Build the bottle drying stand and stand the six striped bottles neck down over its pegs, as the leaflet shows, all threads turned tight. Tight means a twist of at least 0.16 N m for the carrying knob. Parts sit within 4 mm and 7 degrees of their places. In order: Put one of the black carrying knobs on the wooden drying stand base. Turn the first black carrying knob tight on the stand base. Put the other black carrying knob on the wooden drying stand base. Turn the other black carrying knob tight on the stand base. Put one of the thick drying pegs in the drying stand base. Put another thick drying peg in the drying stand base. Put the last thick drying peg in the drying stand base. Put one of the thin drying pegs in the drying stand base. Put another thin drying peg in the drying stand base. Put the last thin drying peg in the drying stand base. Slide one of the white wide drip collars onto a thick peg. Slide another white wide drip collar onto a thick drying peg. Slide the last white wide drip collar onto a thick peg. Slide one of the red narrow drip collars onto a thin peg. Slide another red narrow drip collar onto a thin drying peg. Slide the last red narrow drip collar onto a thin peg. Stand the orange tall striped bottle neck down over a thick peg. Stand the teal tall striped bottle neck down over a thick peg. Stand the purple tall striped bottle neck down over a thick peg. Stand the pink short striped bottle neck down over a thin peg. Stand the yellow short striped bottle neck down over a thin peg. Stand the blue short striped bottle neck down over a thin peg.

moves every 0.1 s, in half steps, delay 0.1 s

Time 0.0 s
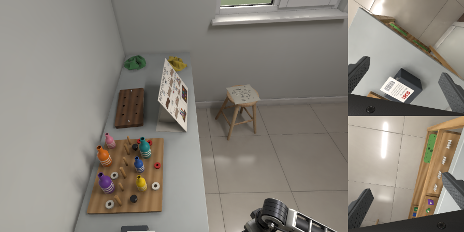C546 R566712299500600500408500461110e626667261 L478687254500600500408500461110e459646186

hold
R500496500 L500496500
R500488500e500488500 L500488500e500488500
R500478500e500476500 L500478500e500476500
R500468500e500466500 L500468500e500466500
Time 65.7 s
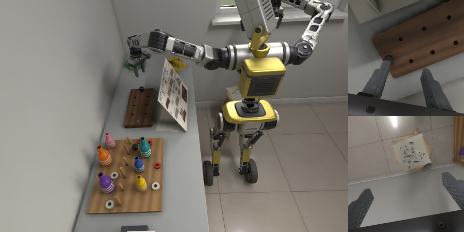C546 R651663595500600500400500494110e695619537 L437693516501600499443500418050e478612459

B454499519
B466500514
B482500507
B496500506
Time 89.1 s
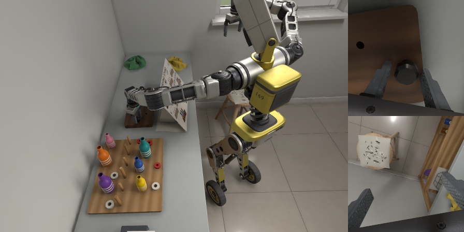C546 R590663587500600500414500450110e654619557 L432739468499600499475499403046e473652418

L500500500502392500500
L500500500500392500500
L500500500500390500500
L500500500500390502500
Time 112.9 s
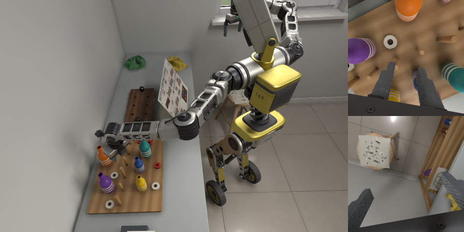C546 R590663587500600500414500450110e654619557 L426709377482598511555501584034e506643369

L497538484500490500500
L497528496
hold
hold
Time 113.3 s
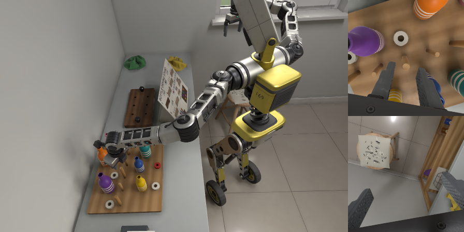C546 R589663587500600500414500450110e654618557 L425715374482598510548500588034e506646370

hold
L502516502
L505532503502500500500
L505540503
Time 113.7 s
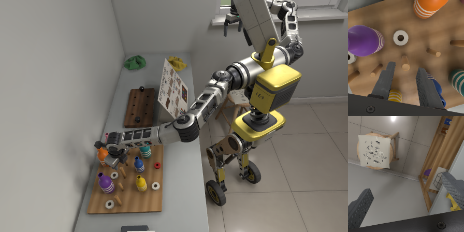C546 R590663587500600500414500450110e654618557 L426718374482598510548500587034e506646370

L502544500
L500548500
L500546500
L500534500
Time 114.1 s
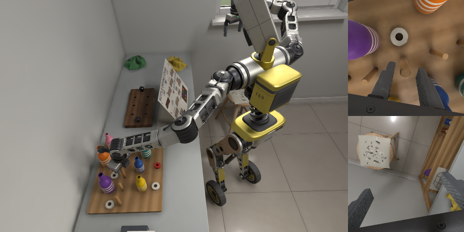C546 R590663587500600500414500450110e654618557 L426728374482598511548500587034e504650371

L500520500
L500510500
hold
hold
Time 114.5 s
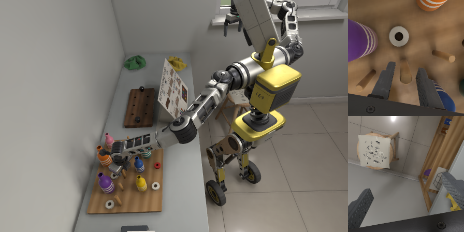C546 R590663587500600500414500450110e654618557 L426731374482598510549500587034e503651372

L500498500500500500466
hold
hold
hold
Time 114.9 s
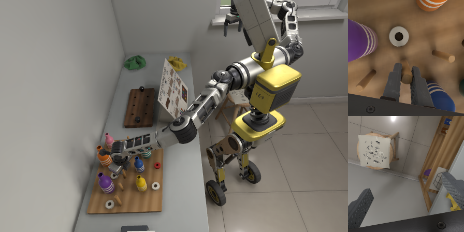C546 R590663587500600500414500450110e654618557 L426731374482598510549500587015e503651372

L502498500
L502478500
L500452500e510488490
L499430504
L497418509
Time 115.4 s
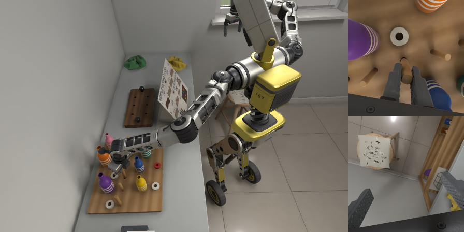C546 R590663587500600500414500450110e654619557 L426726374481598510549500587015e505649371

L490418526
L482428548
L472452572
L467474587e462500525
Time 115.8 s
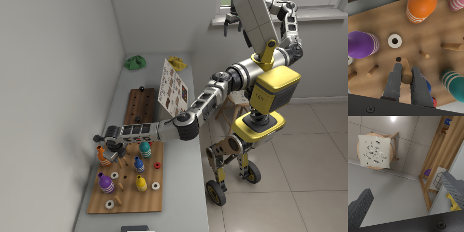C546 R590663587500600500414500450110e654619557 L423707382481598510548500587015e503642372

L465490598
L463498600
L467504601
L472502603
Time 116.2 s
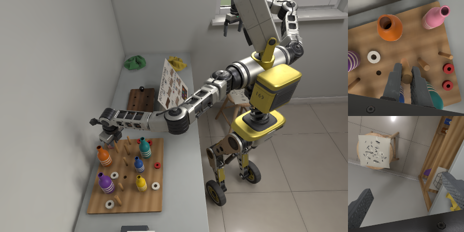C546 R590663587500600500414500450110e654618557 L417705400482598510549500587015e496642377

L476502604e458514546
L480504605
L487502608
L493502607
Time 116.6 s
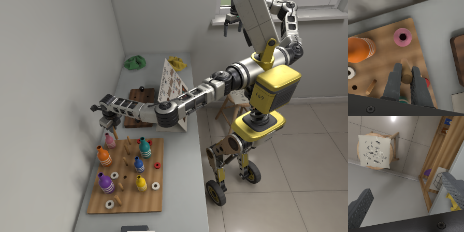C546 R590663587500600500414500450110e654619557 L411706426482598510548500587015e484645391

L499502608
L505504607
L515502605
L521502604
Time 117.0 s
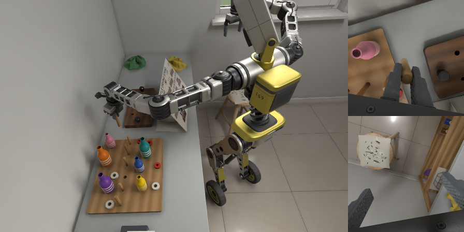C546 R590663587500600500414500450110e654619557 L411707449482598510548500587015e478646402

L523502604
L525506603
L526514597
L523526585
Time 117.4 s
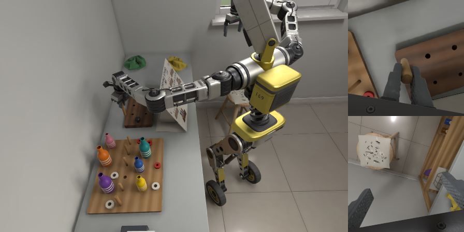C546 R590663587500600500414500450110e654619557 L416708472481598510549500587015e474648414

L515544562
L509558541
L506558519
L503548506
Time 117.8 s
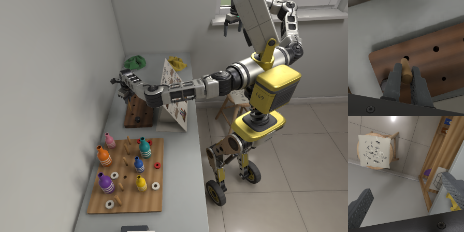C546 R590663587500600500414500450110e654619557 L419718484482598510549500587015e473652423

L500528498
hold
hold
hold
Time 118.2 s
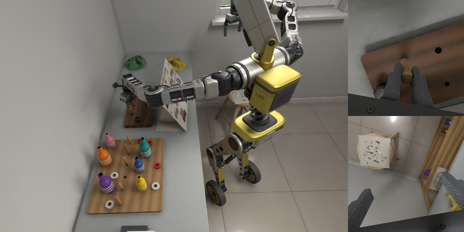C546 R590663587500600500414500450110e654619557 L419723484481598510549500587015e473653423

L500504500
L502510500498500498500
L502514500e499496508
L500512500500500500500
L498510500
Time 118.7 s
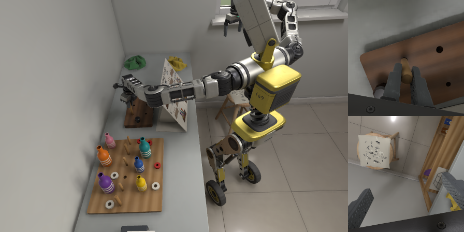C546 R590663587500600500414500450110e654619557 L420725484482598509549501587015e473653424

L500510500
L500506500
hold
hold
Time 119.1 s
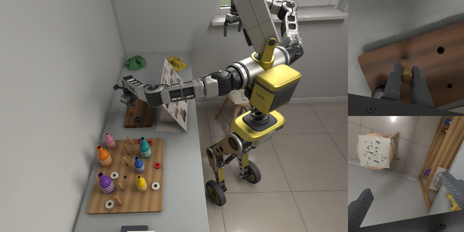C546 R590663587500600500414500450110e654618557 L419727484482598510549500587015e473653424

L500514500
L500526500500500500519
L500520500
hold
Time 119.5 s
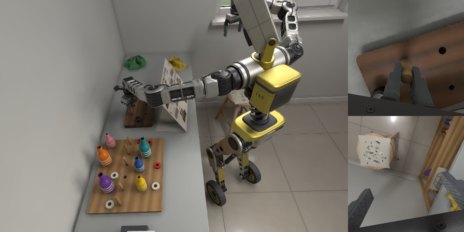C546 R590663587500600500414500450110e654618557 L420729484482598510549500587026e473654425

L500500500
hold
hold
L500476500
L500450498
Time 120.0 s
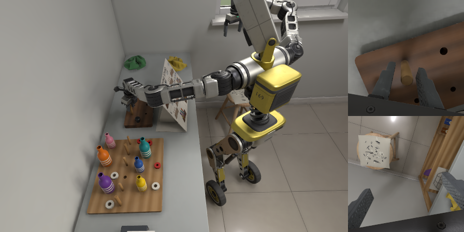C546 R590663587500600500414500450110e654618557 L420730484482598510549500587034e473654425

L501432484500496500500
L504428465500494500500
L505444436500488500500
L504466410500482500500
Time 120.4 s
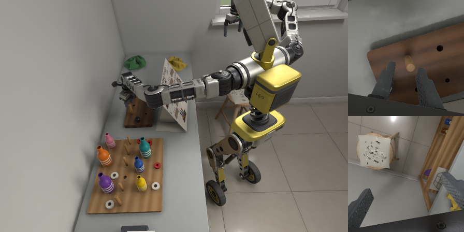C546 R590663587500600500414500450110e654618557 L420715479481598509546500589034e474649415

L506480395500478498500
L509488391500478498500
L508490389500478500500
L506490389500478500500e539486426
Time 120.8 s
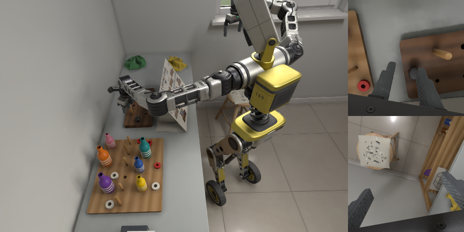C546 R590663587500600500414500450110e654618557 L422711456480598506531500595034e481645397

L508490389500478500500e540492430
L508490389500478498500
L508490389500478500500
L507492391498478500500
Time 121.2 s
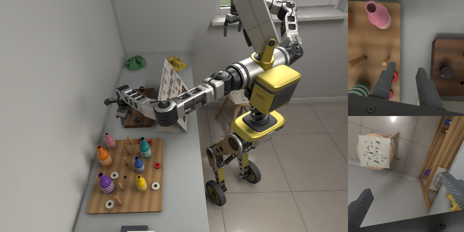C546 R590663587500600500414500450110e654619557 L423709432479598503514500599034e491643383

L506500397500480500500
L506512409500482500500
L505528440500488500500e519500482
L501538473e505506495
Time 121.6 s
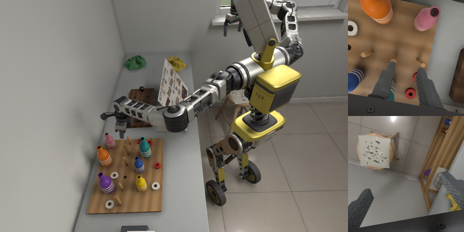C546 R590663587500600500414500450110e654619557 L425710411479598500500500600034e498641376

L499528492e496504503
Le496500503
hold
hold
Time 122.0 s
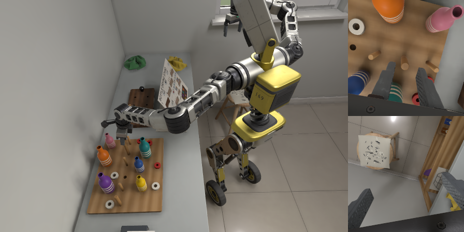C546 R590663587500600500414500450110e654619557 L425715409479598500499500600034e498641376

L500516502500498498500
L502530502
L502540500
L500544498
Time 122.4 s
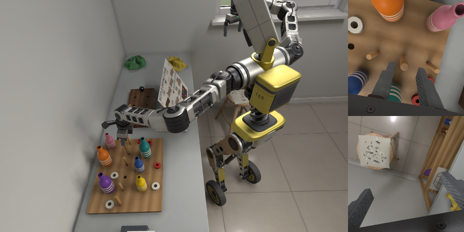C546 R590663587500600500414500450110e654619557 L425719409480598500498500600034e496641377

L500548500
L500546500e491512508
L500534500e491512508
L500520500
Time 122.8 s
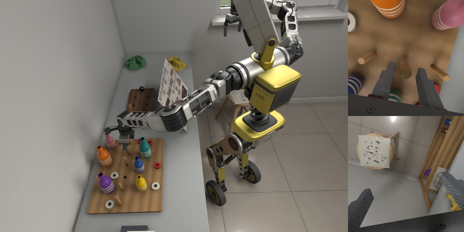C546 R590663587500600500414500450110e654619557 L425728409480598500498500600034e494643379

L502510498
hold
L500500500
L500500500500500500466
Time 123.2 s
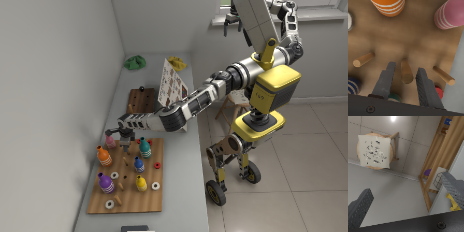C546 R590663587500600500414500450110e654619557 L425731409480598500498500600034e493644380

hold
hold
hold
L500496500
L500478500
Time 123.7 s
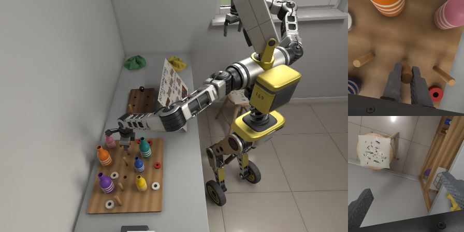C546 R590663587500600500414500450110e654619557 L425731409480598500498500600015e493643380

L500454502
L500434502
L501422508
L506420523500504500500
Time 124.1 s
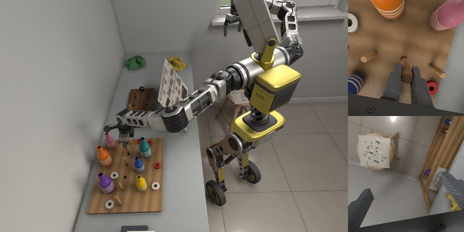C546 R590663587500600500414500450110e654619557 L425720409479598500498500600015e497641377

L512426543500506500500e505500495
L518444564500510500500
L523462583500512500500
L525480595500514498500
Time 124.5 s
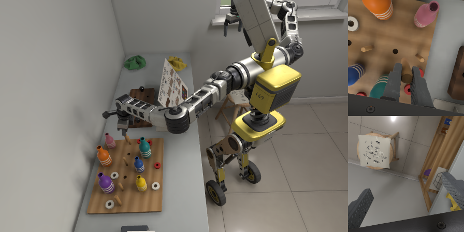C546 R590663587500600500414500450110e654619557 L428705420479598501504500600015e496641377

L524490601500516498500
L522496602500516500500
L518496602500516500500
L511496604500516500500
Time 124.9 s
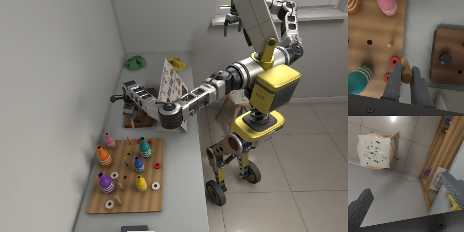C546 R590663587500600500414500450110e654619557 L433703439480598502514501599015e490642383

L503496605502516500500
L496496604502516500500
L488494604500516500500
L480496603500516500500
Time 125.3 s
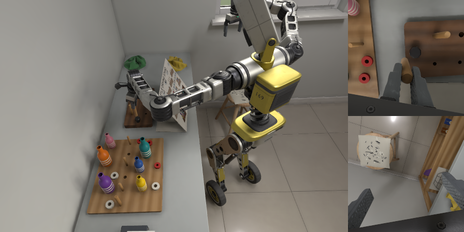C546 R590663587500600500414500450110e654619557 L434702462480598505526500597015e481645397

L474496602500516502500
L467496597500516502500
L460496597502516502500e479506599
L459506591502516502500e487502598
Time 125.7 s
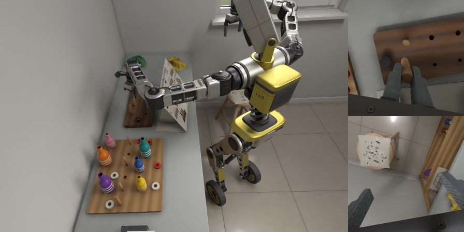C546 R590663587500600500414500450110e654619557 L427701487482598508539500592015e472649423

L462518584500514502500
L469540566500510502500
L478558547500508502500
L486568523
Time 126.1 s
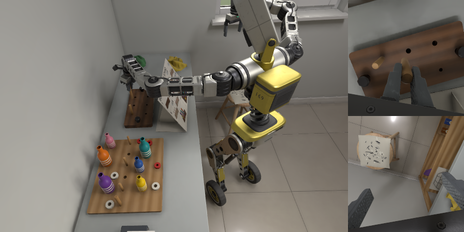C546 R590663587500600500414500450110e654619557 L420707503482598509547500588015e472652441

L494568509
L498560500
L500548498
L500526498
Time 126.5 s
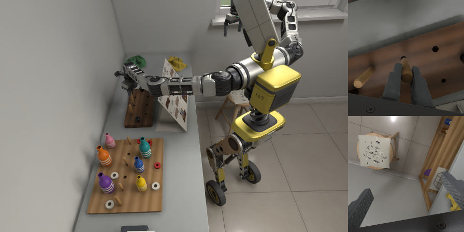C546 R590663587500600500414500450110e654619557 L419720506482598510548500587015e473656444

L500508500
L500500500
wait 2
L500506498
L502514498
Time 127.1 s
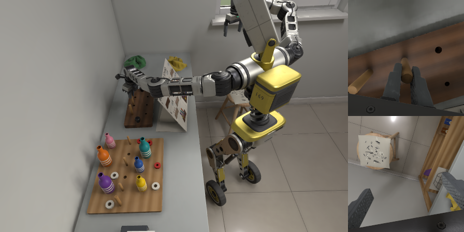C546 R590663587500600500414500450110e654619557 L419723506482598510548500587015e474658445

L502518500
L500514500
L500510500
hold
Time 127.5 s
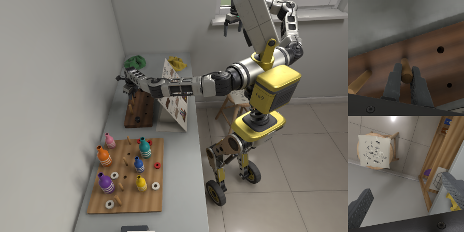C546 R590663587500600500414500450110e654619557 L419726505482598510548500587015e474659445

L500500500
hold
hold
hold
L500512500
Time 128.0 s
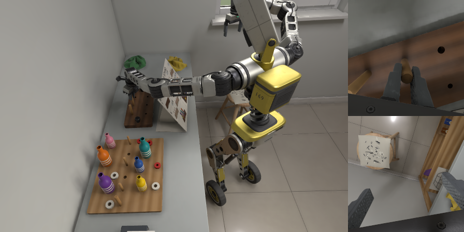C546 R590663587500600500414500450110e654619557 L419727505482598510548500587015e474659445

L500524500500500500519
L500520500
hold
hold
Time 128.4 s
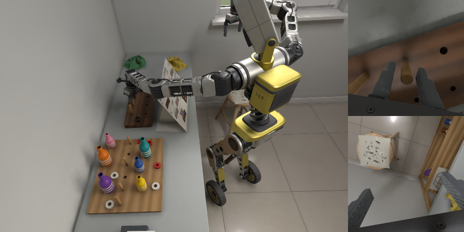C546 R590663587500600500414500450110e654619557 L419730505482598510549500587034e474660446

hold
hold
L498476500
L500452498
L500434488500498500500
